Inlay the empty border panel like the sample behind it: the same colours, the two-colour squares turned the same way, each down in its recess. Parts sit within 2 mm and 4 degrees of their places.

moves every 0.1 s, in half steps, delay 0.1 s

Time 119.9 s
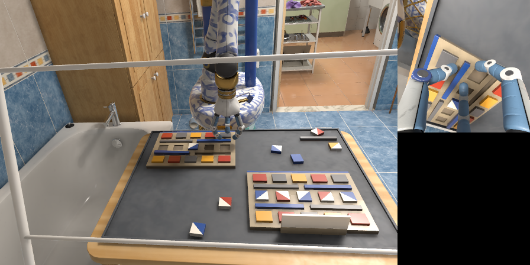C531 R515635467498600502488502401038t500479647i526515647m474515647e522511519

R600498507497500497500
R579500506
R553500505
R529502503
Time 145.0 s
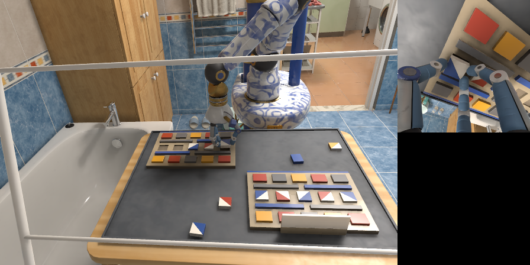C531 R505637459500600500401500511028t500461647i512507646m488507647e568528483

R500500500500500500500
hold
R499504503500504500500
R497510503500508500500
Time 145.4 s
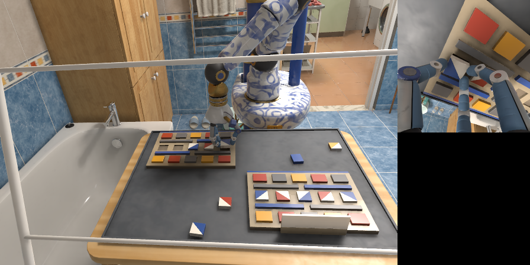C531 R505637459500600500401500512028t500461647i512507646m488507647e568528482

R497510503
R499506503
R500504500498502501500
R500504500
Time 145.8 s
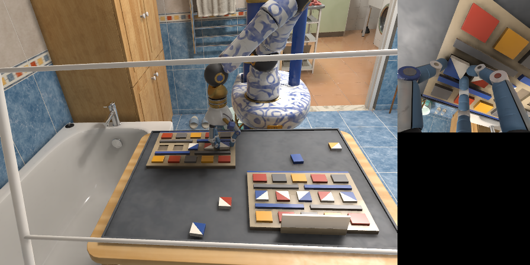C531 R505639459500600500401500515028t500461647i512507646m488507647e567529482

hold
R500500500
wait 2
Rt500495501i501501500m499501500
hold
